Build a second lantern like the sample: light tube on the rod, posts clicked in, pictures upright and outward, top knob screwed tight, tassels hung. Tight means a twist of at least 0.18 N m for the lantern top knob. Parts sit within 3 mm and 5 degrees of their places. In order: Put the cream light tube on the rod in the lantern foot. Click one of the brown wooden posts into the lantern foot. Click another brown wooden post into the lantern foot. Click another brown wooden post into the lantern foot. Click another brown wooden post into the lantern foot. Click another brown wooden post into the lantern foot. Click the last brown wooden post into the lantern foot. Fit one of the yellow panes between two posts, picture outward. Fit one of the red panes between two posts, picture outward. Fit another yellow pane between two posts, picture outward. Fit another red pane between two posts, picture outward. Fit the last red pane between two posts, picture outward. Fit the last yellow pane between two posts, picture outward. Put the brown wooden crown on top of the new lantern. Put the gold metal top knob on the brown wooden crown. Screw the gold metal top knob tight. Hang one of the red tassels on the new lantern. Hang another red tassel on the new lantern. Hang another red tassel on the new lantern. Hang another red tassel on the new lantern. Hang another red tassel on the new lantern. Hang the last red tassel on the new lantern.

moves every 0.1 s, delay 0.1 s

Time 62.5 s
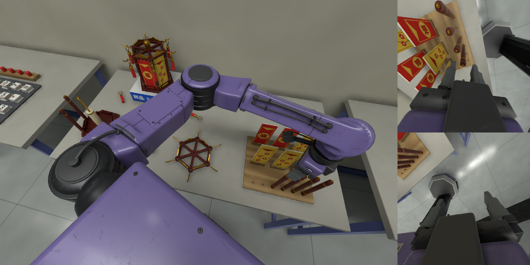C557 R627594224500600500580500440094e609579152 L578631294499600500432499427037e501574329 E537557

hold
L501510501
L501521501
L500529501500501499500e499519500
L500531501e499523499
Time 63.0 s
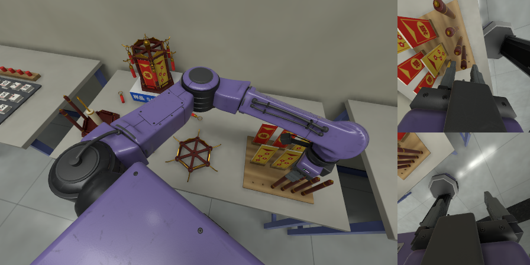C557 R627594224500600500580500440094e609579152 L578636294500600500432500427037e502576329 E537557

L500529501
L500524500500500500500
L499514500
L499506500500500500463
L500501500
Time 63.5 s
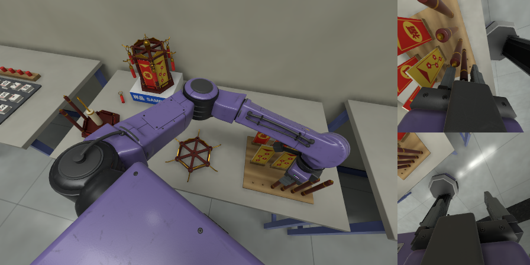C557 R627594224500600500580500440094e609579152 L578647294500600500431500427037e501584328 E537557

L500500500
hold
hold
hold
hold
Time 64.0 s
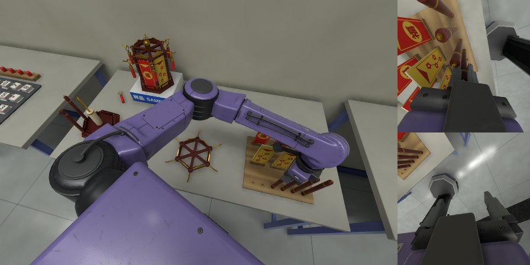C557 R627594224500600500580500440094e609579152 L578647294500600500431500427015e501584328 E537557

hold
L500498500
L500489500
L498481501
L491481506e492490508
L482486511e483494514
L468490520e469497522
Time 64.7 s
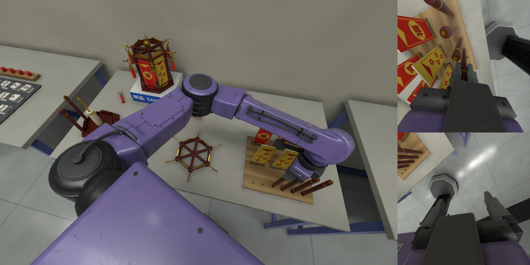C557 R627594224500600500580500440094e609579153 L577642295500600500431500427015e500581330 E537557

L455490528e458493527
L445490534e446493529
L439491537e437494527
L436492537e432495522
L435494537e430497515
